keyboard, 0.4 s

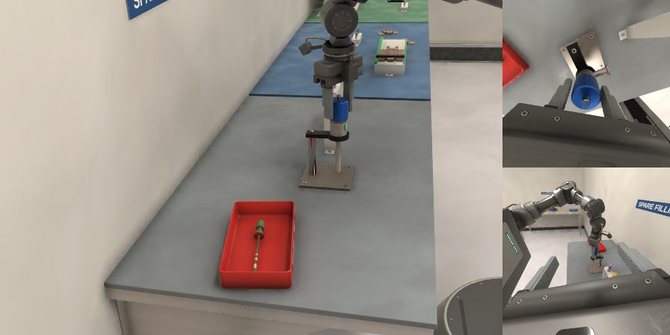R 389 218 1562, -41 15 -90, -90 -24 37, 110. L 168 484 1235, 0 100 0, 78 0 63, 52. Camera 662, -3 45 89, 100 6 0

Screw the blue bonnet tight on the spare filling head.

L> q48
